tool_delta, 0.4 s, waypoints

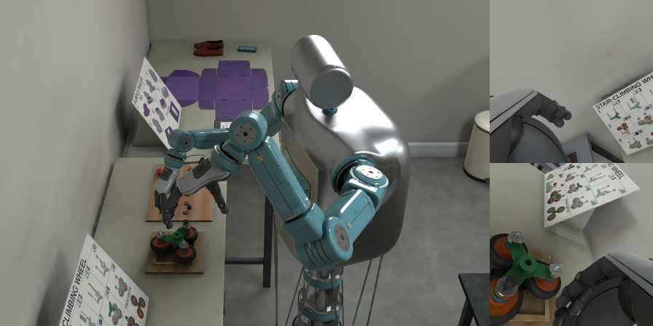R -244 1319 1624, 0 100 0, -56 0 -83, 6, tips 15 34 125, 24 56 126, 6 55 125. L -95 845 1016, 0 100 0, 96 0 29, 96, tips 15 12 123, 21 -106 124, 4 -106 125. Base. Camera 1437, 0 58 82, 100 0 0

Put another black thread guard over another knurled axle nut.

R530574497500500494494t502514496i498492497m500494497 L500500500500500500500 B500500500
